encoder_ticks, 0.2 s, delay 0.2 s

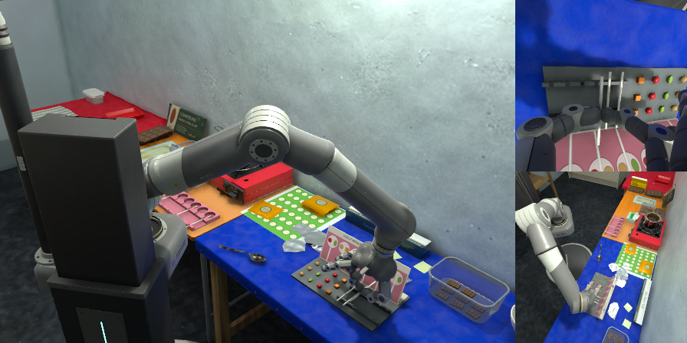R joints 95 55 18 81 -23 66 -150, 172 -587 53, 15 19 -97, 60 77 24, 0, tips 0 -12 158, 30 115 165, 0 8 161, -30 113 166. Torso joints 631. Base. Camera -798 -481 917, 87 17 -46, 18 -98 -1
3132,2669,2250,2970,1783,2793,341,0,0,-12,158,30,115,165,0,8,161,-30,113,166,631,0,0,2048

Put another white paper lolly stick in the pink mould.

3131,2663,2251,2979,1785,2791,345,0,0,-11,157,30,114,165,0,5,159,-30,113,166,631,0,0,2048
